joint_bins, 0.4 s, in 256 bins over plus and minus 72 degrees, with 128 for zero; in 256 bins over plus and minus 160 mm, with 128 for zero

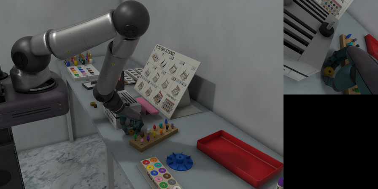R joints 43 70 33 133 13 -55 -45, 400 -19 15, 1 0 -100, 99 -11 1, 19, tips 13 29 124, 24 64 125, 5 64 125, -10 43 56, -22 42 51. Torso joints 750. Base. Camera -23 -860 599, 45 80 -40, 87 -49 1

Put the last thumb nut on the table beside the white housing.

128 128 128 128 128 128 128 92 129 119 129 128 137 129 129 137 129 128 126 130 128 128 130 128 128 128 128
